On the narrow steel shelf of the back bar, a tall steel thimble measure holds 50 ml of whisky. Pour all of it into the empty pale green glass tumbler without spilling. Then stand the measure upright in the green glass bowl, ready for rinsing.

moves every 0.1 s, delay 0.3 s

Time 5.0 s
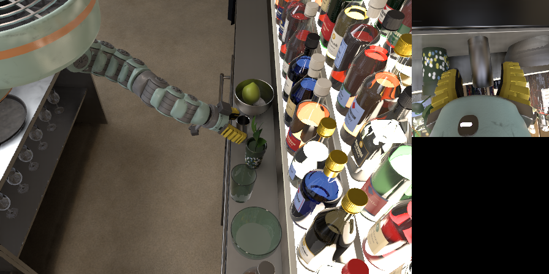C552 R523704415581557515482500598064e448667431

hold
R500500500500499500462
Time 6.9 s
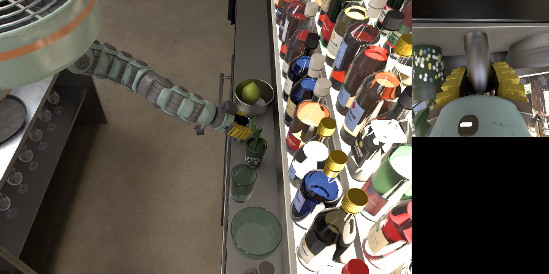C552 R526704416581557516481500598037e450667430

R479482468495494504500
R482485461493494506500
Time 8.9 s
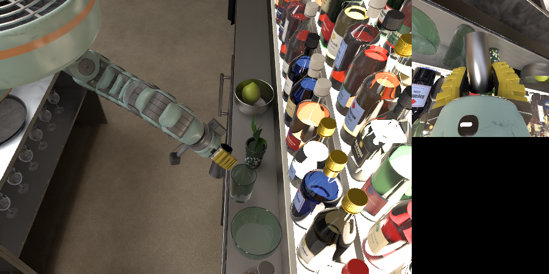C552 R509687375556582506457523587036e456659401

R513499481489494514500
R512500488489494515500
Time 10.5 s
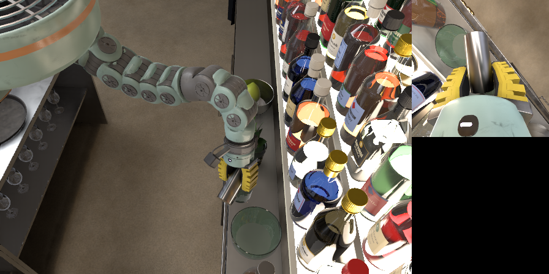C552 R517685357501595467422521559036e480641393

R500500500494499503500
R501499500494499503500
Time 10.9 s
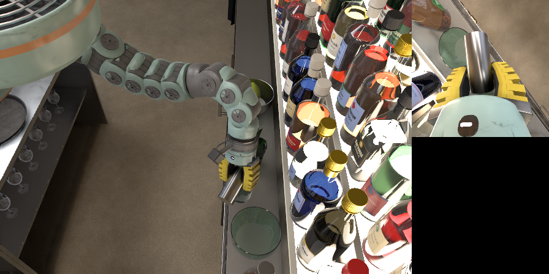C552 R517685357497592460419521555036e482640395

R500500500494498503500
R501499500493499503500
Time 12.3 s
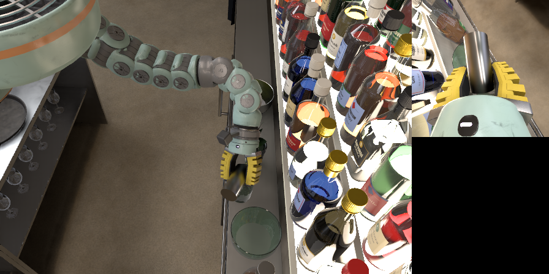C552 R518682357489570429413527541036e486644409

hold
hold
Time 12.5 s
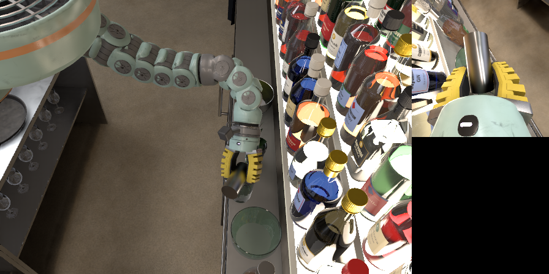C552 R518681357489565425413529539036e485644410

hold
hold
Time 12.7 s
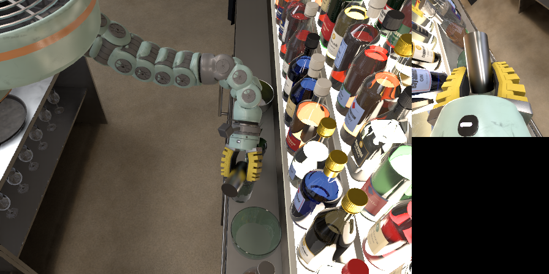C552 R518680357488563424412530538036e486644411

hold
hold
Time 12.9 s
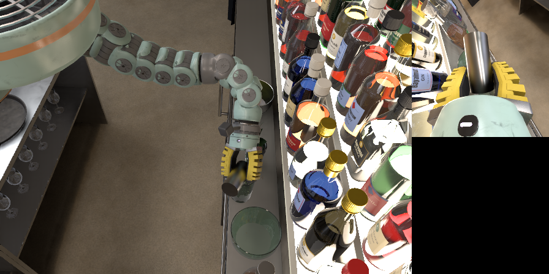C552 R518680357488563423412530538036e486644411

hold
hold
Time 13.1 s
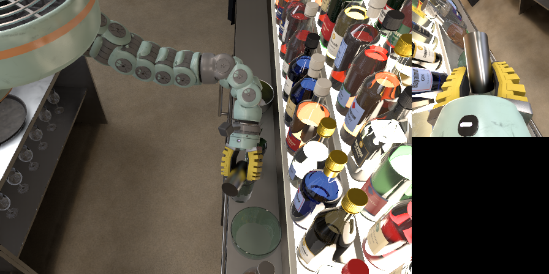C552 R518680357488563423412530538036e486644411

hold
hold
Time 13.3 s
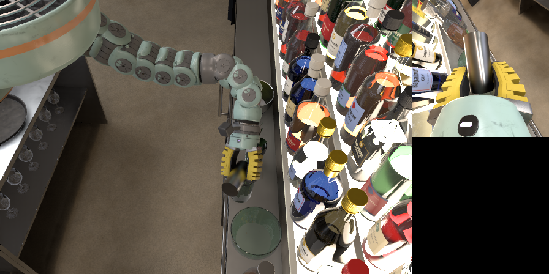C552 R518680357488563423412530538036e486644411

hold
R500501500502501498500
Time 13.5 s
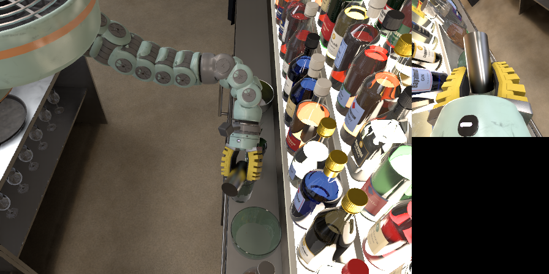C552 R518680357488563423412530538036e486644411

R500502501504502496500
R499504501507505493500
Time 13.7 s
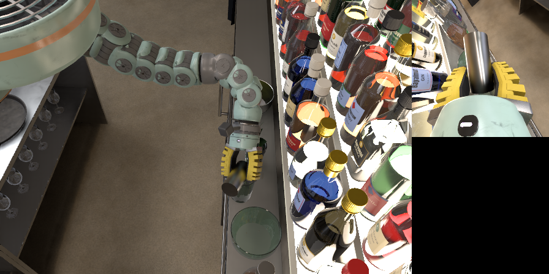C552 R518680357488563423412530538036e486644411

R500506501509506490500
R501505499511508487500
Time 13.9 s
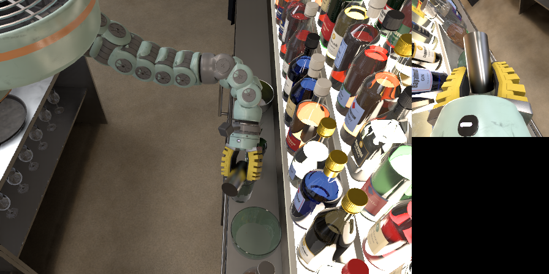C552 R518680357489564424413531539036e485644410

R503504498512508486500
R505502495512508486500
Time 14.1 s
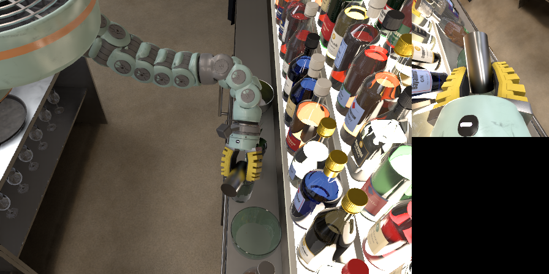C552 R518681358489568427415532542036e485644410

R507502493511507486500
R509500491511507486500
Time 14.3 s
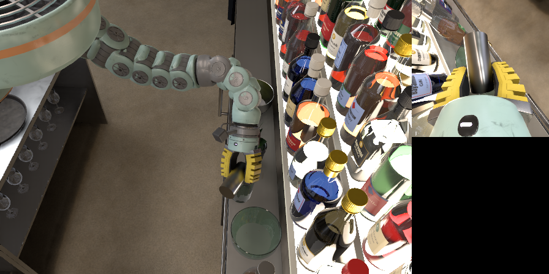C552 R518682358492574433421536549036e484644407

R509500490511508486500
R509499489511508485500
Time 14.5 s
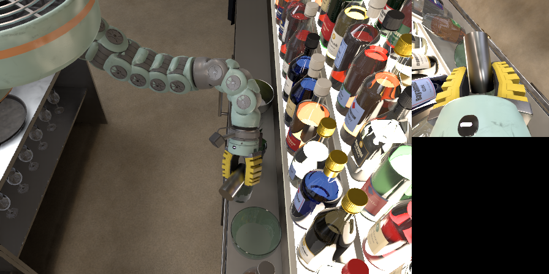C552 R519683357495580440428539557036e483643404

R508499489511508485500
R508499488511507485500
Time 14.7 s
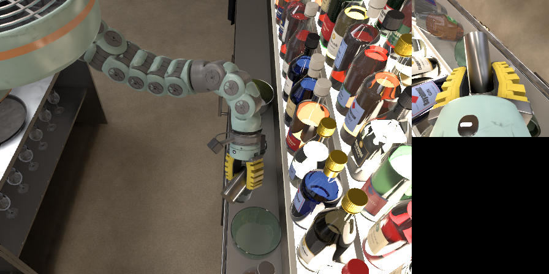C552 R521683355502585448437541565036e483641398

R508498488510507485500
R507499487510508485500
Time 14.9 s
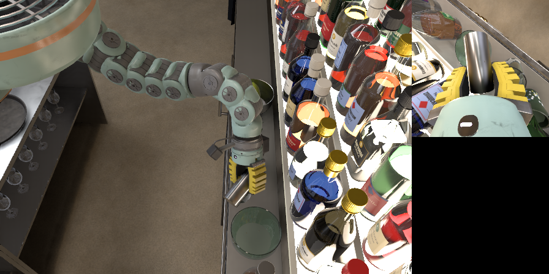C552 R522683353507588453443542571036e482641395

R507499488510508485500
R506499488509508484500
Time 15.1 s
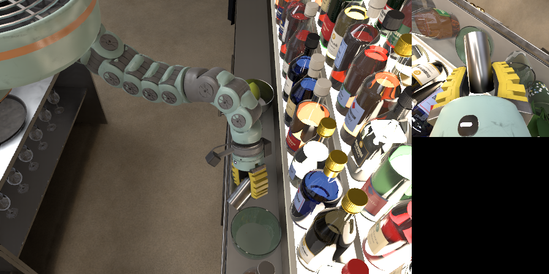C552 R524683351514590459452542577036e481640391

R506498489509508484500
R505498488509508484500
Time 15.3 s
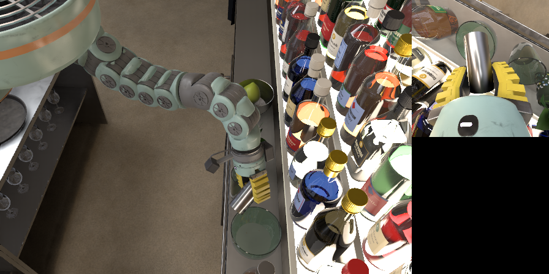C552 R526682348521591465461541582036e479639387

R504498489509507484500
R503499489509507484500
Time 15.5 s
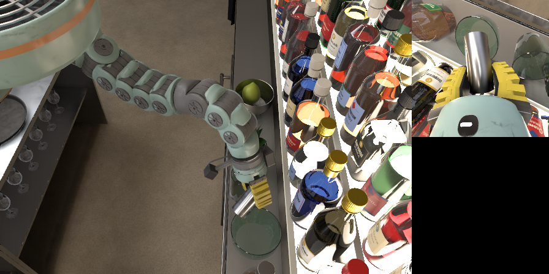C552 R527682346529591469470539587036e477640383

R503498489509508484500
R502499490509508485500
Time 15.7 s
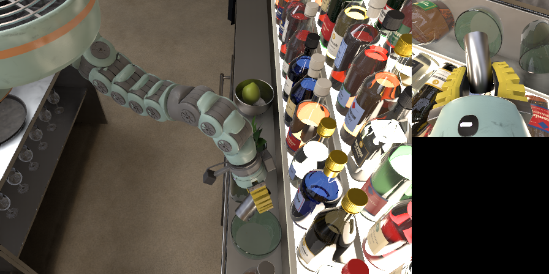C552 R528682343538589473480536591036e475641379

R502499491508508484500
R501500491508508484500
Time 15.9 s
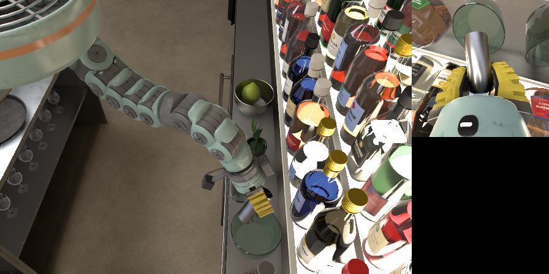C552 R529682341546585476489532594036e472642377

R500501492508509484500
R499502492508509484500
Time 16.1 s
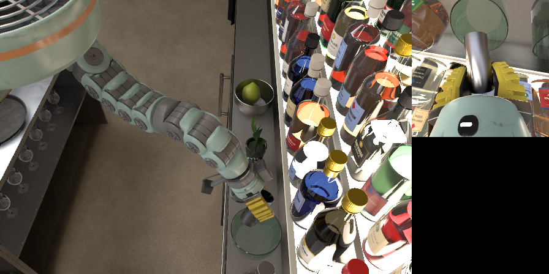C552 R530681338556580479500525597036e467645374

R498504493507510485500
R498507493507510486500
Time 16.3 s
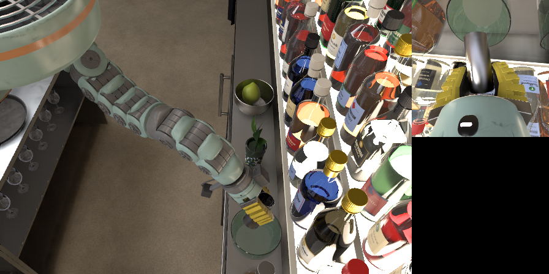C552 R530681337564575480508519598036e464648373

R499509495506510487500
R499508496504508490500
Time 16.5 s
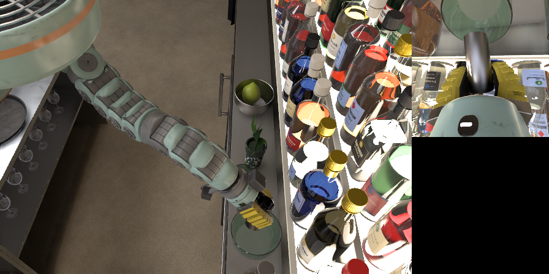C552 R530682336569570480514514598036e463649373

R499505497502506494500
R499503499501503497500
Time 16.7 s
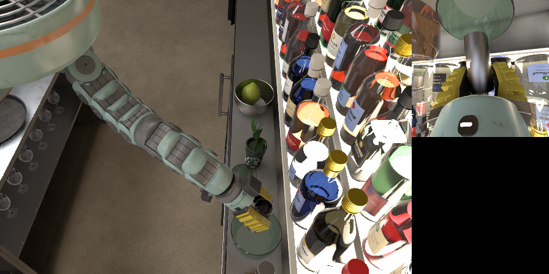C552 R530683334574564478523507597036e460652373

hold
R500500500
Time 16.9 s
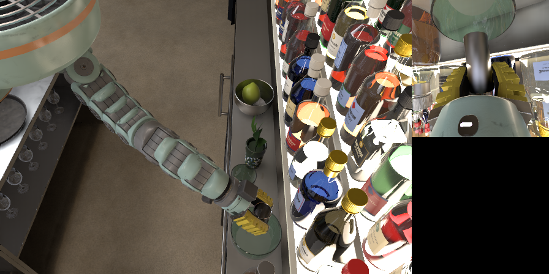C552 R530685333577559475529502596036e459655374

hold
R500501500
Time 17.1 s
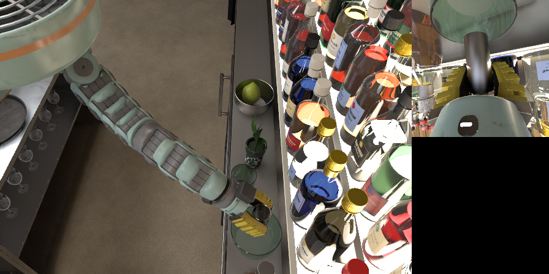C552 R529686333578557474532500595036e458656374

R500505500500501500500
R500510500500504500500
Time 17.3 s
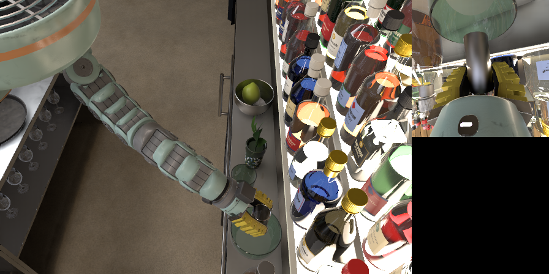C552 R529685333578557474532500595036e458656374

R500518500500507500500
R500525501501510500500
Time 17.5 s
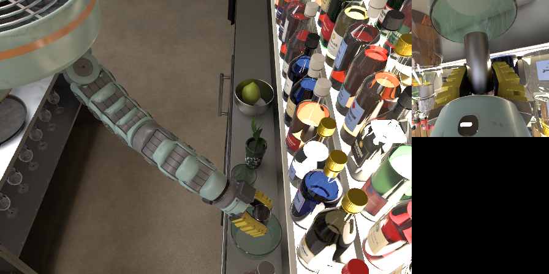C552 R529686333578557474532500595036e458656374

R500529500500512500500
R500530501500511501500
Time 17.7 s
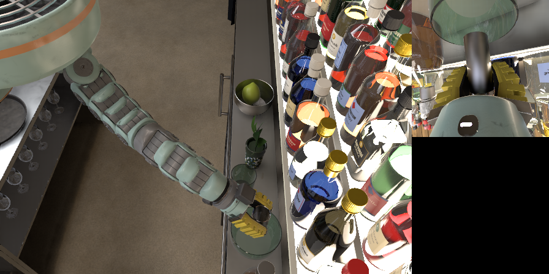C552 R529687333577557472534500594036e458657375

R500523500500508500500
R500516500500505500500
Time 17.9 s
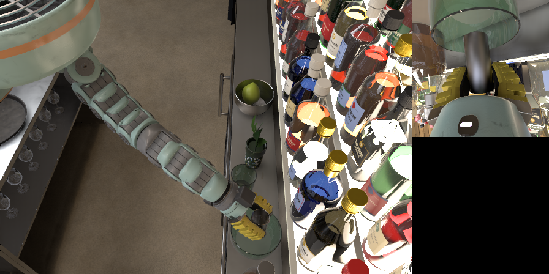C552 R529692333575557467540500592036e459659377

R500508499
R500505500
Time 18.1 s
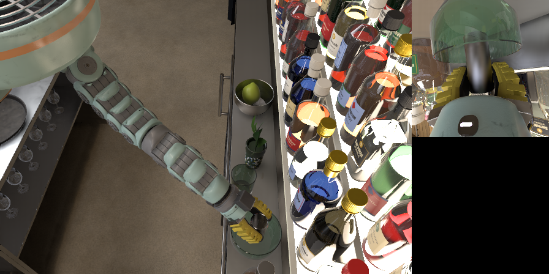C552 R529698333572557461547500588036e460660378

hold
hold
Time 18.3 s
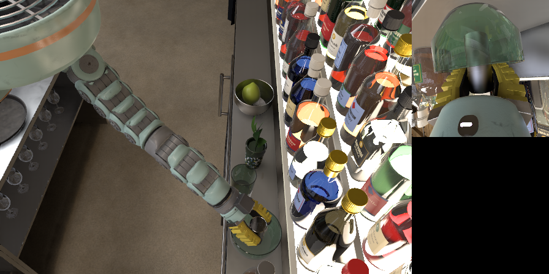C552 R529702333571557458551500586036e461661379

R500500500
hold
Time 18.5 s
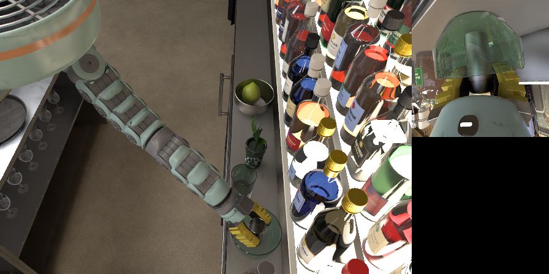C552 R529704333570557458551500586036e461661379

R500500500500500500513
hold
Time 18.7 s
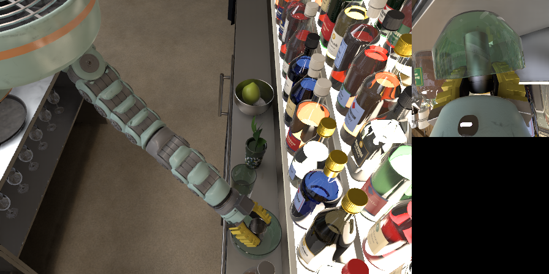C552 R529703333571557458551500586036e461661379

hold
hold
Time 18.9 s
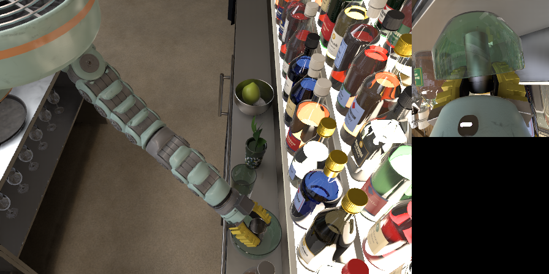C552 R529704333571557458551500586036e461661379

hold
hold
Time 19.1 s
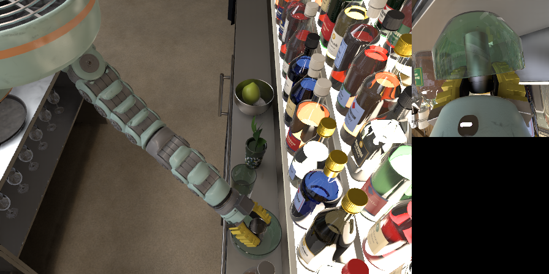C552 R529704333571557458551500586036e461661379

R500499500
R499496501
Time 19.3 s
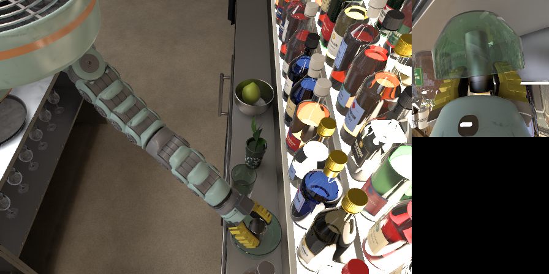C552 R529703333571557458551500586049e461661379

R497491502
R492484505
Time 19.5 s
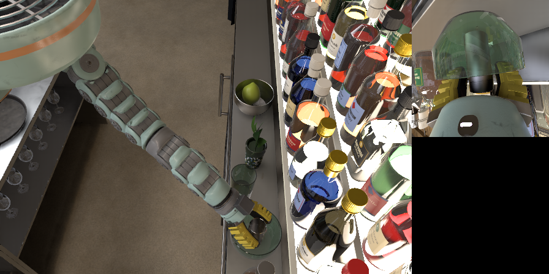C552 R529703333571557458551500586050e461661379

R487480508
R482477511e490503522
